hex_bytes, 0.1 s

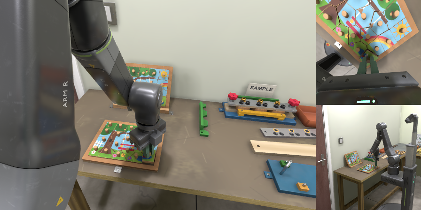R -20 483 378, 0 100 0, 70 0 71, 10. Base. Camera 1331, 1 60 80, 100 -2 0

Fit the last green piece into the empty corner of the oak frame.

8037FE81780180080EFF3800800800
